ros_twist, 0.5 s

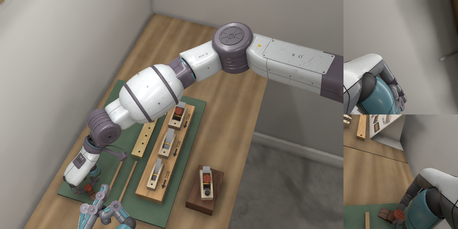R 803 100 49, 0 0 -100, 49 87 0, 10, tips 21 35 153, 24 76 155, 9 56 79. L 606 219 430, 34 -92 17, -94 -35 0, 0, tips 29 -54 100, 26 -59 154, 8 -54 93. Base. Camera 369 444 1130, 22 -54 -81, -92 -38 1

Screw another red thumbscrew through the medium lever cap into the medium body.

right_twist: {linear: {x: -0.001, y: -0.001, z: 0.012}, angular: {x: 0.00, y: 0.00, z: 0.00}}
right_gripper: {position: 0.000}
right_thumb: {thumb_x: 0.000, thumb_y: 0.000, thumb_z: 0.000}
right_index: {index_x: 0.000, index_y: 0.000, index_z: 0.000}
right_middle: {middle_x: 0.000, middle_y: 0.000, middle_z: 0.000}
left_twist: {linear: {x: 0.000, y: 0.000, z: 0.000}, angular: {x: 0.00, y: 0.00, z: 0.00}}
left_gripper: {position: 0.000}
left_thumb: {thumb_x: 0.000, thumb_y: 0.000, thumb_z: 0.000}
left_index: {index_x: 0.000, index_y: 0.000, index_z: 0.000}
left_middle: {middle_x: 0.000, middle_y: 0.000, middle_z: 0.000}
cmd_vel: {linear: {x: 0.000, y: 0.000}, angular: {z: 0.000}}
